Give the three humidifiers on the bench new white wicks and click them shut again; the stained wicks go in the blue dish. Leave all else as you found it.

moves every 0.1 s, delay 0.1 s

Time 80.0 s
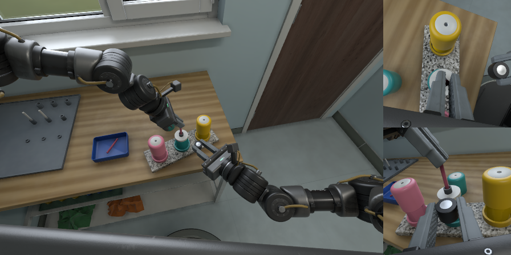C554 R503633334435523572574500567026e611611283 L489624350549586517533501406007e398545330

L479465501496494503500
L464476501495490505500
L452487501494487506500e476479485
L447498502493485507500
L446508502493484508500
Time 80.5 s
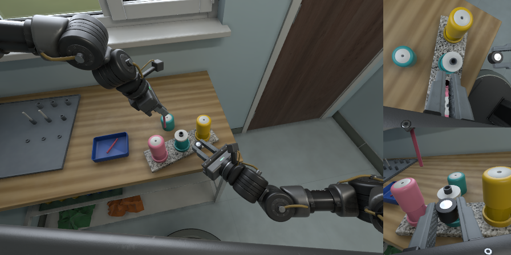C554 R503633334435523572574500567026e611611283 L474610351540590517547496412007e390531325

L448517501492484508500
L449522501492484508500
L449524501493484508500e484504490
L449524500493484508500
L449524500493485508500
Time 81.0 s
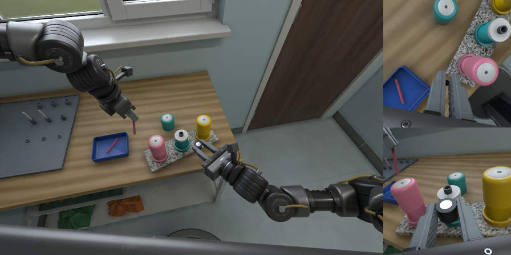C554 R503633334435523572574500567026e611611283 L447620351522596514571494430007e379532319

L450524500493485508500
L449525500493484508500
L450524500493484508500e493508495
L451526499493485508500e494508496
L456528499494486507500
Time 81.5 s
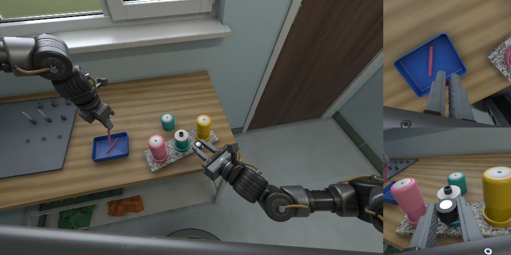C554 R503633334435523572574500567026e611611283 L421633351506600505588497453007e373537314

L467531499495489505500
L484532500
L496529500
L500522500
L500512500
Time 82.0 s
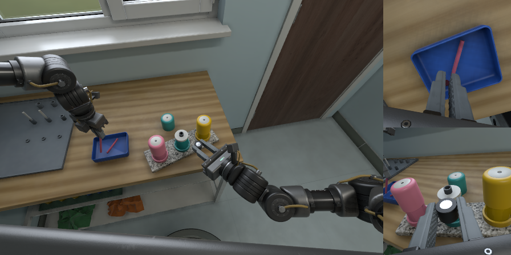C554 R503633334435524572574500567026e611611283 L409648351501600499593499464007e373545314

L500505500
hold
hold
L501500500500500501523
hold
L501500500500500500500
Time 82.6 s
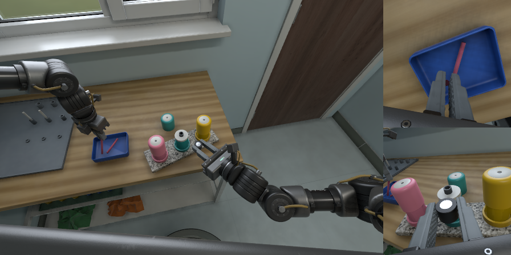C554 R503633334435523572574500567026e611611283 L409650351500600500593500464007e373547315

hold
hold
hold
L500498500
L500492500
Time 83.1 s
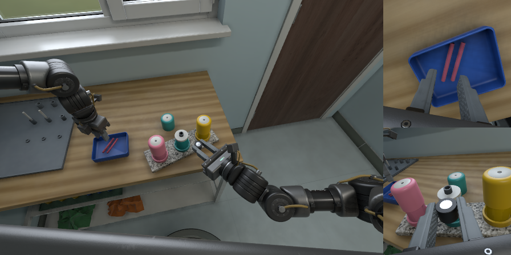C554 R503633334435523572574500567026e611611283 L409650351500600500593500464030e373547315

L499486500
Re500500499 L492480503502497500500e493486494
L483478506504493501500
L472484511506488501500
L464494515508484501500
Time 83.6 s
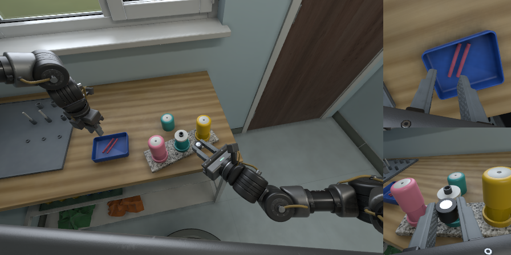C554 R503634334435523572574500567026e611611283 L403642353499600505596502473030e368542311

L459499517509482502500
L459500517509482502500
L459499517509483502500e487500485
L459498517509483502500
L459498517509483502500
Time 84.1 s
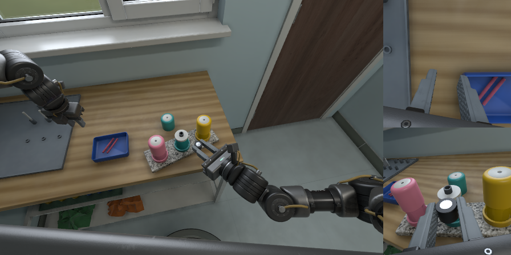C554 R503633334435524572574500567026e611611283 L384641361493598518600507501030e362543304

L459499517510482502500
L458499516510482502500
L459498516509483502500
L459498516509483502500e496503495
L459499516509482502500e497502497
